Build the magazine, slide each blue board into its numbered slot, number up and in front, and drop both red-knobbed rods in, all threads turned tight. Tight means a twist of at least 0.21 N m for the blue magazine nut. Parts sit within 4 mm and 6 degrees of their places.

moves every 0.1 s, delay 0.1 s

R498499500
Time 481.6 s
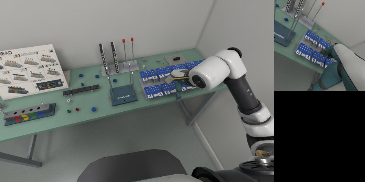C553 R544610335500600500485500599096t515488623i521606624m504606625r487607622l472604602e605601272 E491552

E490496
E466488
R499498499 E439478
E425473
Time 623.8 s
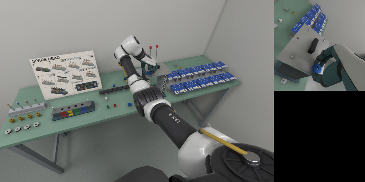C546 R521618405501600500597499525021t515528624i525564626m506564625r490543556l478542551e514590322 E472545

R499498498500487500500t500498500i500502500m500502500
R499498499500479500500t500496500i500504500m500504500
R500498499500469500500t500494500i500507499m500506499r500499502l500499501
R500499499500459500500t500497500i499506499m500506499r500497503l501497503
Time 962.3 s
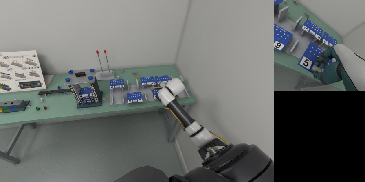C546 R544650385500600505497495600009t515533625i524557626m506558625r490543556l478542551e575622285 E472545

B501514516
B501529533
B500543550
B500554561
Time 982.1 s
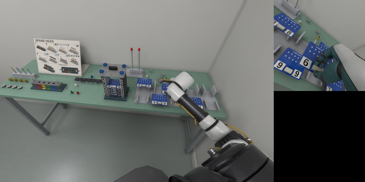C545 R554642385501600506514494599009t515535625i524559626m507559625r490543556l478542551e584615287 E472545

R491498496
hold
R499498499500501500500
hold
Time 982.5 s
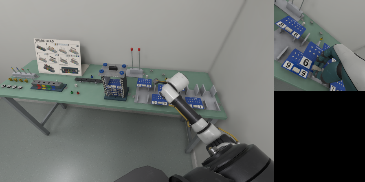C545 R551642384501600505514495599009t515535625i524559626m507559625r490543556l478542551e582617287 E472545

R499498499
B501504501
B503514504
B506529509
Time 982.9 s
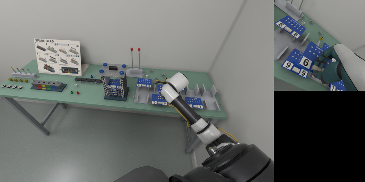C546 R550642383500600505515495599009t515535625i524559626m507559625r490543556l478542551e579617287 E472545

B508544513
B509553516
B510559518
B511558518
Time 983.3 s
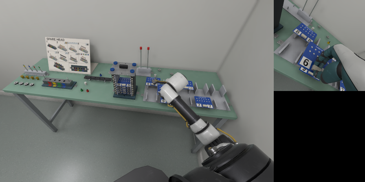C546 R549641383501600506515494599009t515535625i524559626m507559625r490543556l478542551e576618286 E472545

B510551516
B508541512
B505527508
B502512504
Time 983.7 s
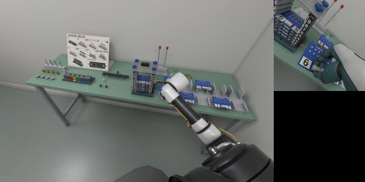C545 R552641384501600505515494599009t515535625i524559626m507559625r490543556l478542551e583617287 E472545

hold
hold
hold
hold
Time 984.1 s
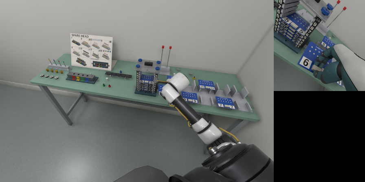C546 R551642384501600505515495599009t515535625i524559626m507559625r490543556l478542551e581617287 E472545

hold
hold
hold
hold
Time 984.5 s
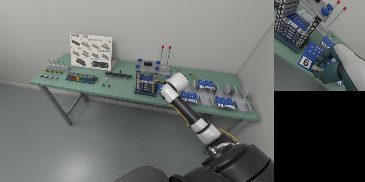C545 R551641384501600505515495599009t515535625i524559626m507559625r490543556l478542551e582617287 E472545

R495499499
R486499498
R472499498500501500500
R460500498500502500500
